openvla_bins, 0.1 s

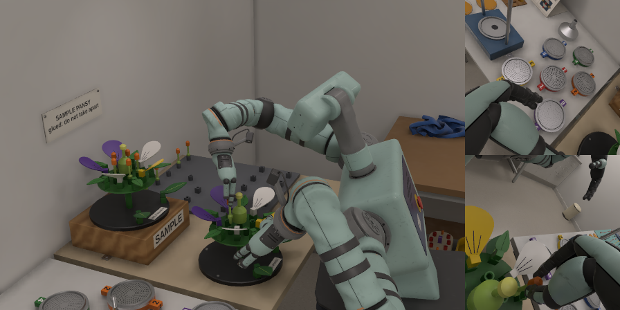R -7 111 1525, 3 91 41, 9 40 -91, 3, tips 13 27 105, 13 50 106, 6 37 58. L 43 164 1211, -15 9 98, 62 -77 17, 81, tips 13 10 103, 18 -89 104, 3 -89 105. Base. Camera 1680, -3 -91 -41

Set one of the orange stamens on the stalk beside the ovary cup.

128 128 129 128 128 128 0 128 128 128 128 128 128 128 128 128 128 128 128 128 128 128 255 128 128 128 128 128 128 128 128 128 128 128 128
